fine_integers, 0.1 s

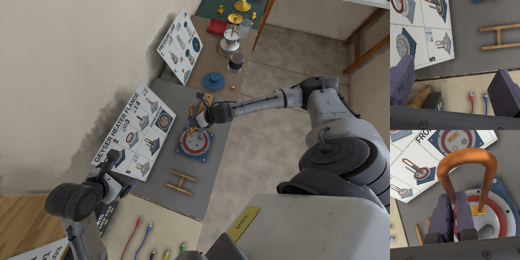R 430 -247 1015, 60 42 -68, 14 -90 -42, 8. L 407 104 1144, 17 -41 -90, -98 -16 -11, 94. Base. Head -44 69. Camera 200 -39 1683, 26 -25 -93, -70 -71 0
43047,-24741,101516,-25270,86,-8983,793,40652,10403,114368,21711,-18910,6033,9400,0,0,0,-7762,11987

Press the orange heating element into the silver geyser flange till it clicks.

41149,-20995,100946,-25293,-3084,-11737,27,40648,10404,114389,21710,-18910,6042,9400,3,-4,-1,-7756,11986
